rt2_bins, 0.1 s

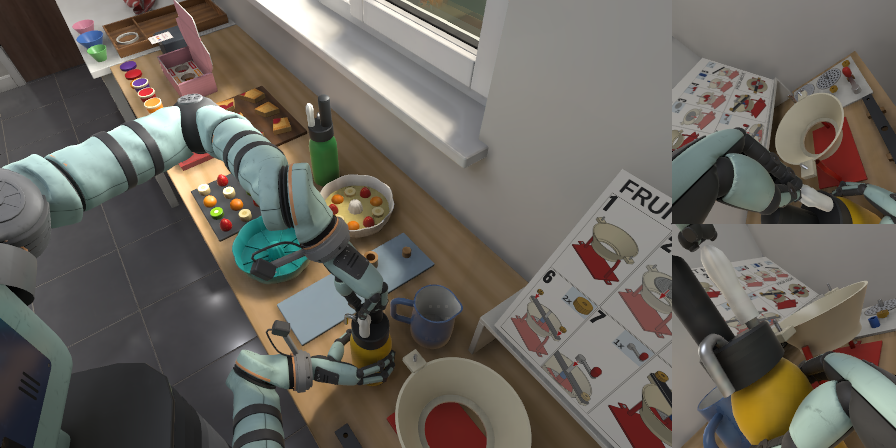R 486 126 896, 79 57 -25, 58 -81 0, 60, tips 13 4 104, 17 76 105, 3 77 105. L 467 107 1053, 0 0 -100, -77 64 0, 0, tips 12 -36 104, 18 -42 106, 4 -41 105. Base. Camera 407 -190 1594, 8 65 -76, 98 -21 -7

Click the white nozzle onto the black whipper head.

0 128 128 128 128 128 128 113 128 128 128 128 128 128 128 128 128 129 128 126 128 128 128 255 128 129 128 128 128 128 127 127 128 128 128 128
